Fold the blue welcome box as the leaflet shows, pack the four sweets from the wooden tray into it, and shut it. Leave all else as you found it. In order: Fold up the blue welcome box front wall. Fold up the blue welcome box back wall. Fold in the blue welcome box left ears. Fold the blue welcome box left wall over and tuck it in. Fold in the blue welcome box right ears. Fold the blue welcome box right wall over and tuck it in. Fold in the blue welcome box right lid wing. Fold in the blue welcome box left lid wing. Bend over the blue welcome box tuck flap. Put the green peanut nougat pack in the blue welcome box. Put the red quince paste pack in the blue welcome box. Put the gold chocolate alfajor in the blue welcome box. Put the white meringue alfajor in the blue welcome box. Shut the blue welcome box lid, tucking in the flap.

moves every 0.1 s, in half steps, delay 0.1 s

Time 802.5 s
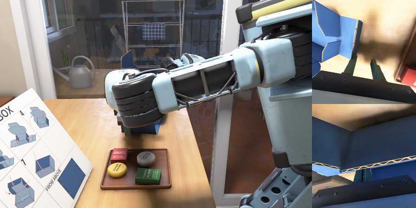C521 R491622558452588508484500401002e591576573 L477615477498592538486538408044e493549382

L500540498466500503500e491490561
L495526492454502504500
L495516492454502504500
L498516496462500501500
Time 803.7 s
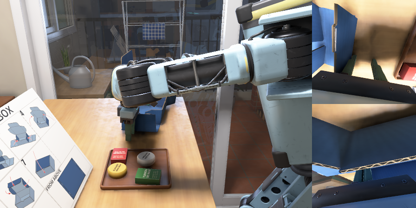C521 R491622558452587507485500401002e591576573 L477621478492599508486507401044e491546400

L501476512550496518500
L502472520556492524500
L502470528558486528500
L505470538556484528500
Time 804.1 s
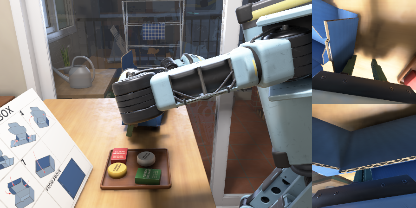C521 R491622558452588507485500401002e591576573 L478615482473586544488542410044e493551382

L509472543552484524500
L507476540539490513500e517542489
L505478534524496502500
L503472534512500499500
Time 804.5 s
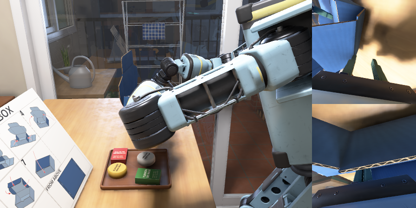C521 R491622558452587507485499401002e591576573 L479609490460566564489566425044e497559379

L503468534504500500508
R502520496502498496500 L505468540
L506478550500500500515
L509492564498500500500e493496565
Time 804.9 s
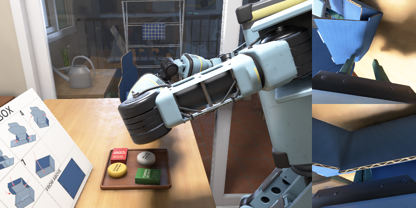C521 R491622558452587507485500401002e591576573 L481603498460565565489567427060e495559386

L509502567492500501500
L506510548476500504500
L502518522458500505494
L500522504450500506500
